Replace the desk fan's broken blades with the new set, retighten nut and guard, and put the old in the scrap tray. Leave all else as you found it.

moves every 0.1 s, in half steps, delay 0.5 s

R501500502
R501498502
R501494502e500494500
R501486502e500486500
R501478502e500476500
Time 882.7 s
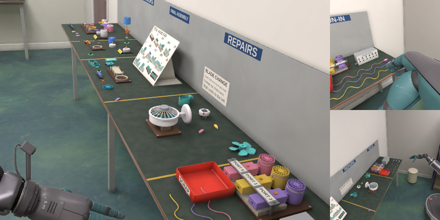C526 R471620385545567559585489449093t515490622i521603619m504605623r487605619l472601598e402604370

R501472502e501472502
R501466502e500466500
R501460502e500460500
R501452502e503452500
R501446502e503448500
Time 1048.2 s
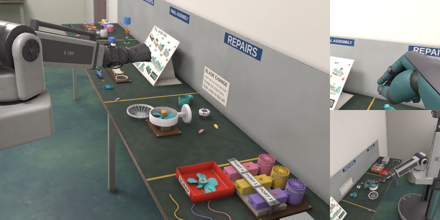C526 R483609616528561574578441519000t516545622i523555621m507551623r492530570l483531563e442590548

R451504458479542479500
R448504455479540481500
R448504458480536486500
R451506461482532489500
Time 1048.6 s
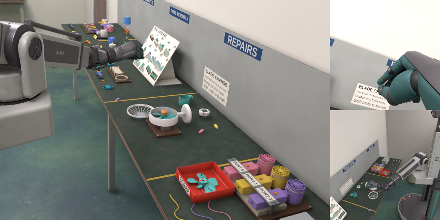C526 R478608612566554552562422503000t516545621i523555621m506551623r492530570l483531563e426595558

R459506464485528492500
R467504471488522495500
R475502480490516498500
R485500489493510498500
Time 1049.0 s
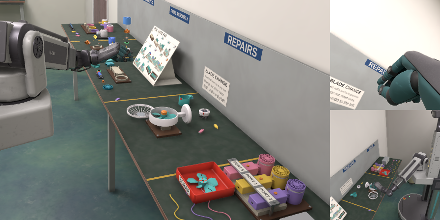C526 R467608601585548522550413498000t516544621i523555621m506551623r492530570l483531563e412600564

R496500495
hold
hold
hold
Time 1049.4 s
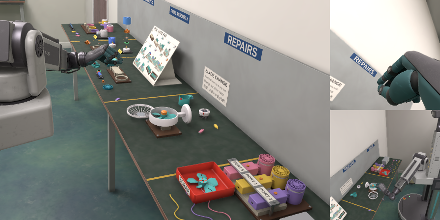C526 R458609593590544501544410498000t516544621i523555621m506551623r492530570l483531563e402603566

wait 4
R504506499e500506500
R504518499e501518502
R503530500e498530501
R503538500e500538503
R503546500e498546501
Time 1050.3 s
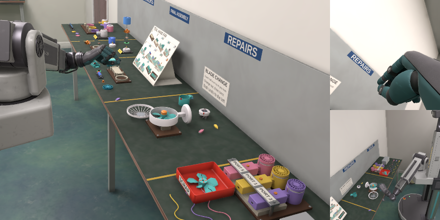C526 R457609592590544497544410499000t516544621i523555621m506551623r492530570l483531563e400604567

R503552500e500550503
R502548499e498548501
R502544499e498542501
R503538500e498538501
